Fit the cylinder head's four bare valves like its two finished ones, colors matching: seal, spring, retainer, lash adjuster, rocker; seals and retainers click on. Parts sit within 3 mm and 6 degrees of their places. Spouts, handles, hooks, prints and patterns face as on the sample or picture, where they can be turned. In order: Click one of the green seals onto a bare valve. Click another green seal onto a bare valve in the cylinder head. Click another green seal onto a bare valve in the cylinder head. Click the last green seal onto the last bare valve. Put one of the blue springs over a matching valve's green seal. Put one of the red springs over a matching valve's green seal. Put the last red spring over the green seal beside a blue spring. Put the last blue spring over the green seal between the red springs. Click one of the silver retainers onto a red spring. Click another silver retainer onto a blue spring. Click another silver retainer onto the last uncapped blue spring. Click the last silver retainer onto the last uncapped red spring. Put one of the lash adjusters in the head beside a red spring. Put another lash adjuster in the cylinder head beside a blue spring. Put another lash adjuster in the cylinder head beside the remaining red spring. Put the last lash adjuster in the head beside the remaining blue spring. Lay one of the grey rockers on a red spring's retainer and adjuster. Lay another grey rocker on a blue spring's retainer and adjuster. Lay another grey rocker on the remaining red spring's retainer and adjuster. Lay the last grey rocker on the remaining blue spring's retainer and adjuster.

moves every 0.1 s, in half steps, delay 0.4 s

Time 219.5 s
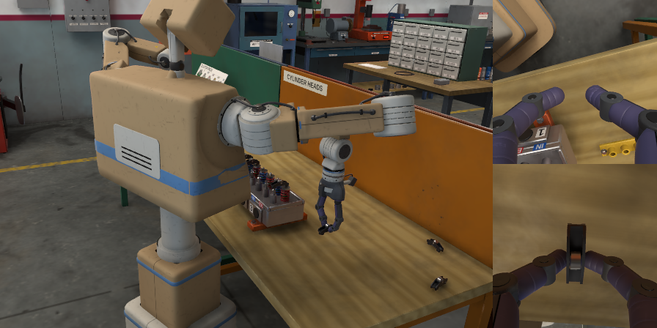C522 R565664538500600500553500415010t500487646i500514646e587571496 L436642644500600500473500596018t500518646i500483646e386556648

hold
hold
hold
hold
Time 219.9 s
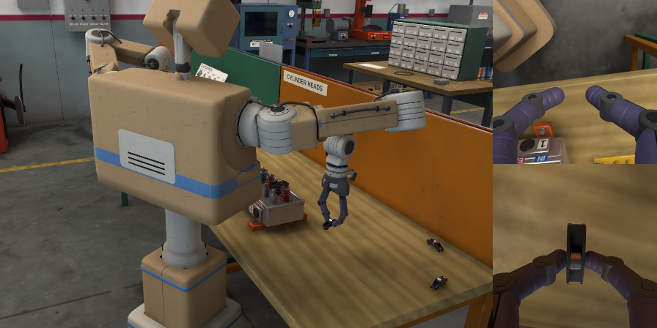C522 R568664544500600500561500421010t500487646i500514646e594571505 L430642637500600500464500593018t500518646i500483646e379556637

hold
R496474506
R491450517500502500500
R479440543500504500500e481446543
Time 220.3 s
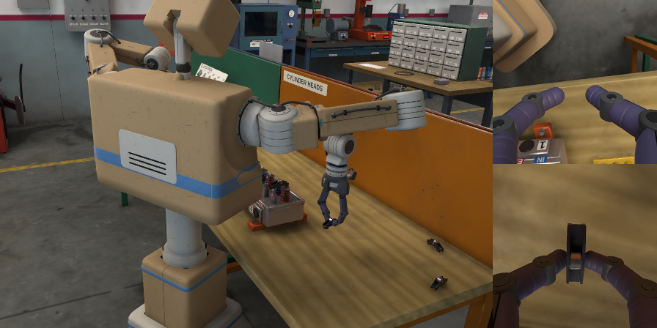C522 R568664544500600500561500421010t500487646i500514646e594571505 L429642638500600500464500593018t500518646i500483646e379556637

R470440566500504500500e469440568
R460446584500506500500
R454454585500508500500
R450460585500508500500
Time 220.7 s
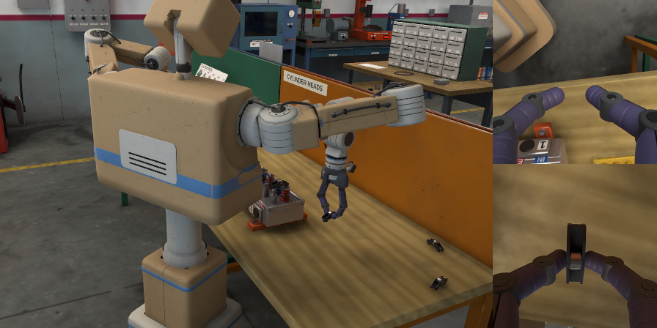C522 R566656549500600500560500420010t500487646i500514646e592564508 L430642637500600500464500593018t500518646i500483646e379556637

R446466583500508500500e445470580
R442470582502508500500e435466576
R441474578502508500500e435478570
R435480574502508500500e433492570
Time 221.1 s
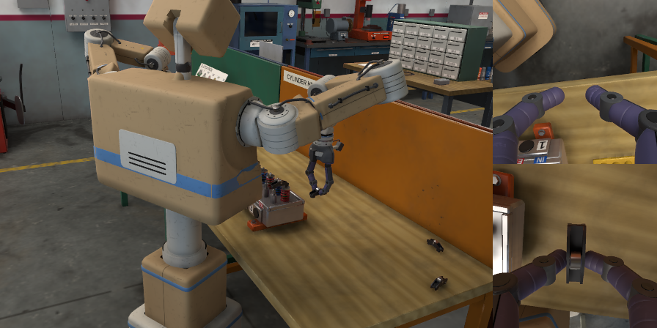C522 R557646567501600500556499417010t500487646i500514646e583556526 L429642638500600500464500593018t500518646i500483646e379556637

R427488569502510500500
R424504563502510502500
R424520553502510502500
R443536536502508500500
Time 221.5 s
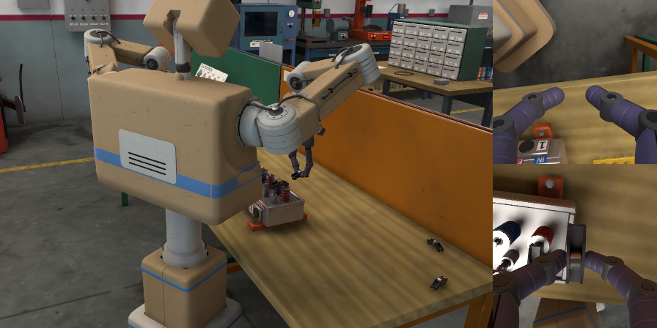C522 R543641585501600500550499414010t500487646i500514646e569551542 L429642638500600500464500593018t500518646i500483646e379556637

R467544516
R488528503
R498508498
hold
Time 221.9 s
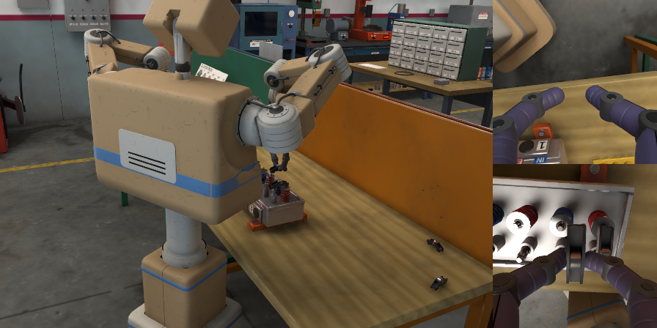C522 R528645597500600499544499410010t500487646i500514646e555556554 L429642638500600500464500593018t500518646i500483646e379556637

hold
hold
hold
hold
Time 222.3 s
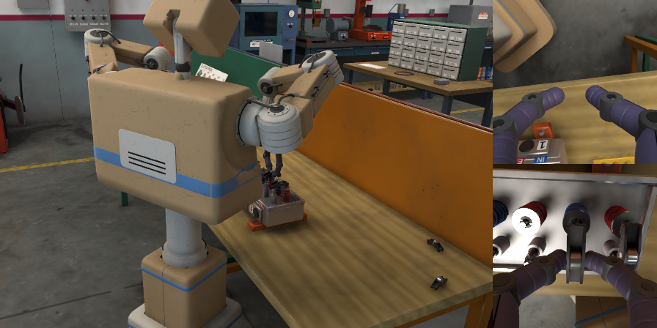C522 R526649598500600500544500410010t500487646i500514646e554558556 L429642638500600500464500593018t500518646i500483646e379556637

R502498494
hold
hold
hold
R500502498
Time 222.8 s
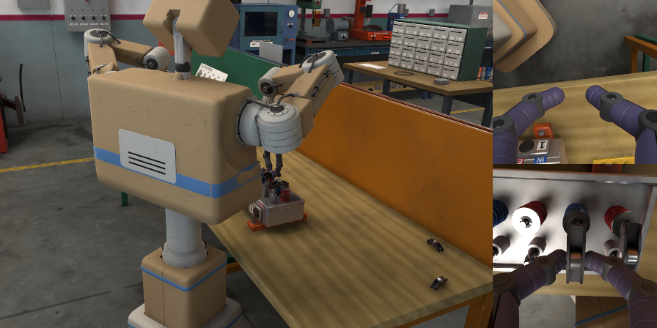C522 R526649598500600500544500410010t500487646i500514646e554558556 L429642638500600500464500593018t500518646i500483646e379556637

R500508498500502498500
R500512498
R500510496
R500506496
hold
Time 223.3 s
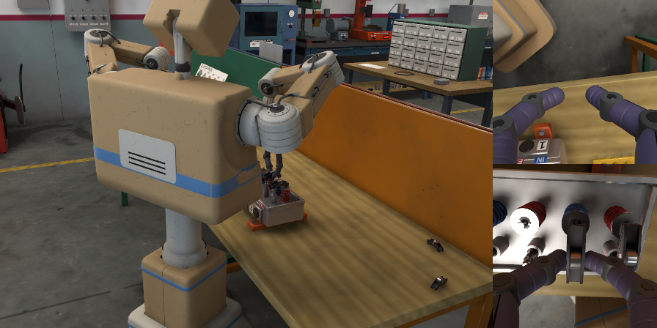C522 R526650598501600500543500410010t500487646i500514646e554559556 L429642638500600500464500593018t500518646i500483646e379556637

hold
hold
Rt500506497i500490496
Rt500501500i500499500
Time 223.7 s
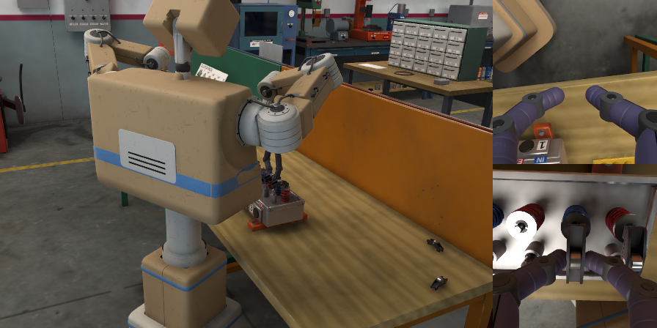C522 R526652598501600500543500410010t500487646i500514646e553560557 L429642638500600500464500593018t500518646i500483646e379556637

Rt500498500i500502500
Rt500496500i500504500
Ri500504500
hold
Rt500498500i500501500
hold
R500482496
